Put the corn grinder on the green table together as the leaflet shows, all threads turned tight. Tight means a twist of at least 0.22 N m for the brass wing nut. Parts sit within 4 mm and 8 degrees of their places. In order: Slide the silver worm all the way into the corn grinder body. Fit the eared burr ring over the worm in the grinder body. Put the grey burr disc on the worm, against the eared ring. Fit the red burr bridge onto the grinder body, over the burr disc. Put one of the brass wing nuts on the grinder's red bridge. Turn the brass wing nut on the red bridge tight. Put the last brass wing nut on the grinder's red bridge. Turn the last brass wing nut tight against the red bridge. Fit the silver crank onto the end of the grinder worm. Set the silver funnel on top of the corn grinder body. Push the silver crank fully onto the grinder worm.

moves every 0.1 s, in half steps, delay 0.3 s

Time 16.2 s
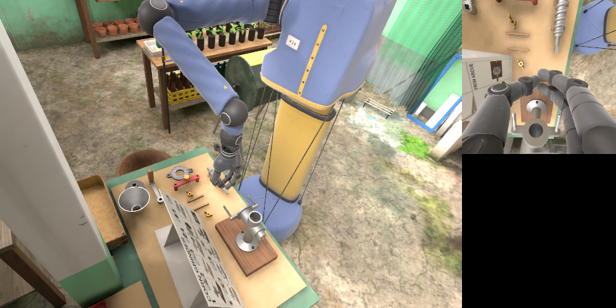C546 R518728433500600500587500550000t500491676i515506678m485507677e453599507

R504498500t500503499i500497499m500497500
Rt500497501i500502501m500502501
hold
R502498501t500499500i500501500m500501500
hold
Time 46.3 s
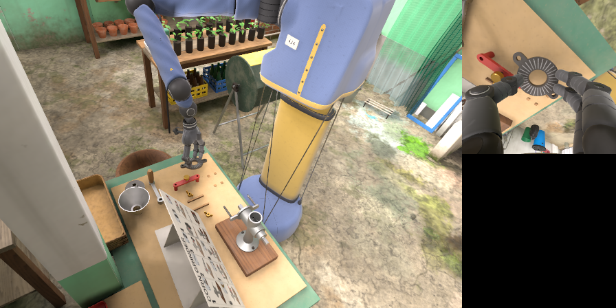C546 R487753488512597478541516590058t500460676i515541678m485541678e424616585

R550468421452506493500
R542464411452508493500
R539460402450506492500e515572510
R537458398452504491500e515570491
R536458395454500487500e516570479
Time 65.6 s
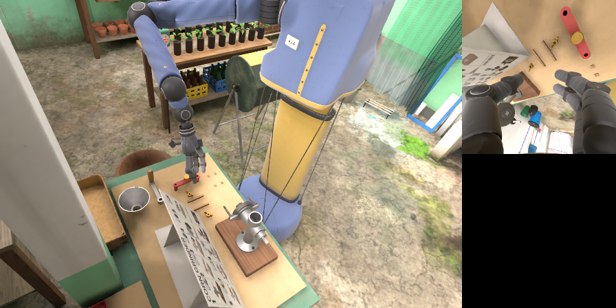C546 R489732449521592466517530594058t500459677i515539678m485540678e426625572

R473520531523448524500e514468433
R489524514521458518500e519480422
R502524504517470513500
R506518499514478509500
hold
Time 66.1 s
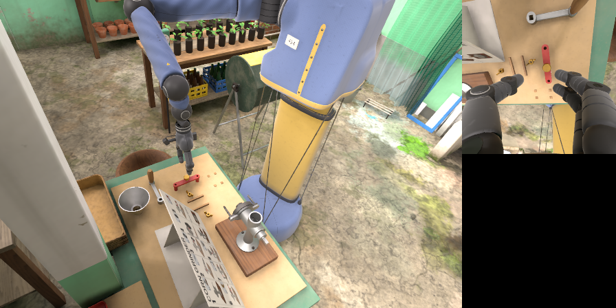C546 R478734461506599490465511593058t500459677i515539678m485540678e428613560

hold
hold
hold
R506528502t500505500i500495500m500495500
R508556503502498501500
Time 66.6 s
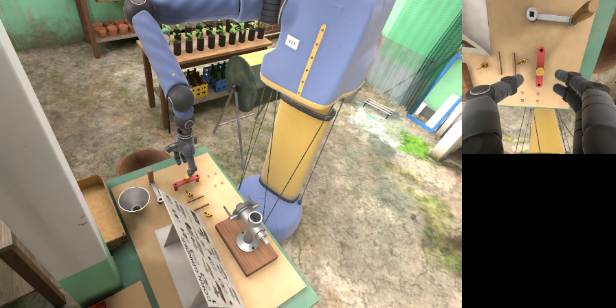C546 R478738462500600500450500587058t500459677i515539678m485540678e430611550

R507566504t500505500i500495500m500495500
R504556500t500506500i500495500m500495500
R503550502t500506500i500495500m500495500
R503544502t500506500i500495500m500495500
R504526500t500506500i500495500m500495500
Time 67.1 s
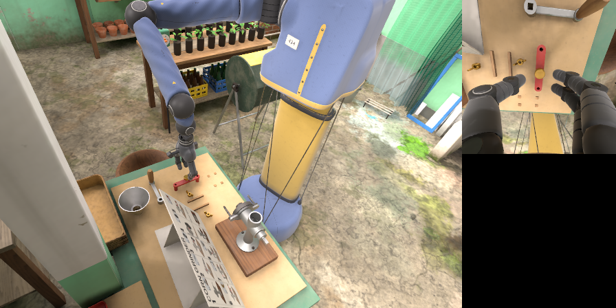C546 R478747462500600501449499586049t500463677i515535678m485535678e431617548

Rt500506500i500495500m500495500
Rt500506500i500495500m500495500
Rt500506500i500495500m500495500
Rt500505500i500495500m500495500
Rt500505500i500495500m500495500
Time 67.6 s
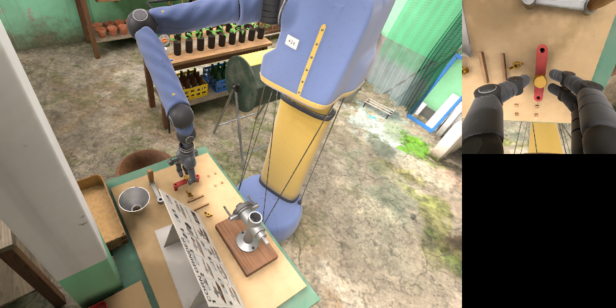C546 R478757462500600501449500586033t500472677i515528678m485528678e432623547

Rt500505500i500495500m500495500
Rt500501500i500495500m500495500
Ri500500499m500495500
Ri500501500m500494500
Rt500503499i500499500m500499500
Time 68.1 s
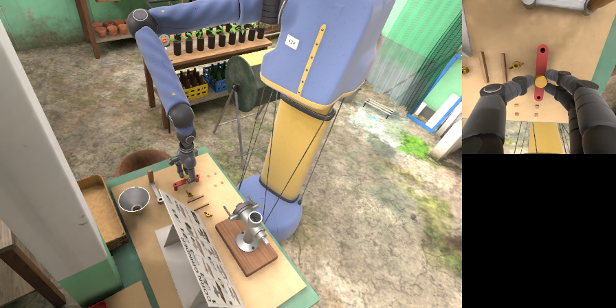C546 R478757462500600500449500586019t500480677i515521678m485521678e432623547

Rt500511496i500492498m500494497
Rt500515494i500489497m500491496
Rt500512495i500491497m500492496
R502494501t500514494i500488496m500489496
R502482501t500515494
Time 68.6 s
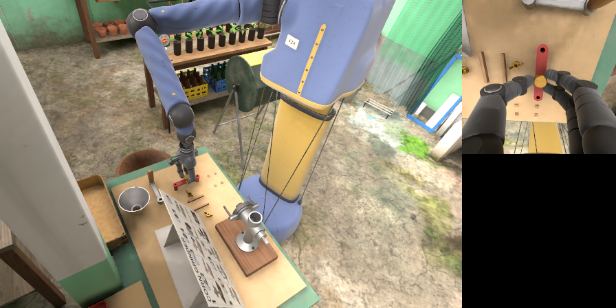C546 R478756462500600500449500586016t500480677i515520678m485518679e432623547

R503466499498500499500i500487496m500489496
R506442499492500497500t500516493i500487495m500488495e487470532
R508428498485500493500t500515494m500489496e480468558
R518434495474500486500t500517493i500486494m500488495e475488591
R527454491466500479500t500519492i500484494m500486495e475514614
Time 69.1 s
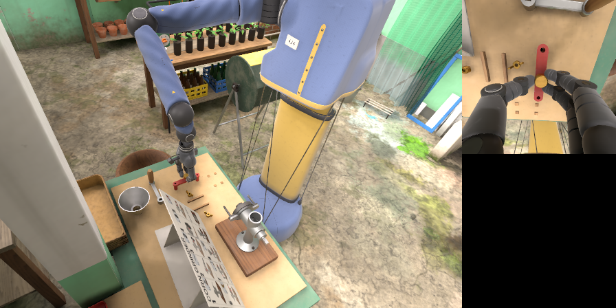C546 R478754463500600500449500586014t500482676i515519678m485517678e431622548

R534472488460500477500t500521491i500482493m500484494e479530622
R537486483458500476500
R539492480458500476500
R543496477458500476500
R549494475458500476500
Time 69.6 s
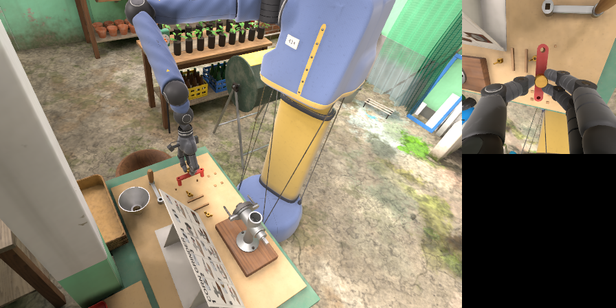C546 R483741460513596477451526583013t500482676i515519678m485516678e426620570

R553490472458502476500
R561480460457502478500
R569476454457502478500
R565476458458500476500e517566537
R553480469457500475500e520564536
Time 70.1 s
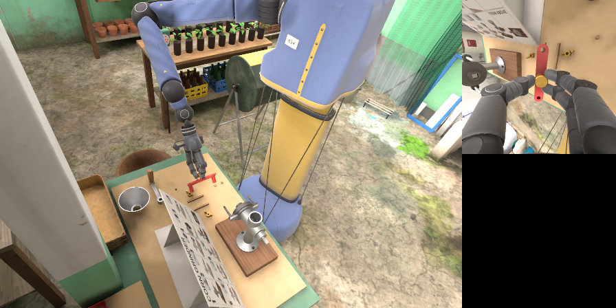C546 R495739453530578445461562567013t500482676i515519678m485516678e426634593

R538482477457498475500e523568538
R533486481457498475500e526574531
R533490478457498475500
R534492472458500476500
R536494466463500476500
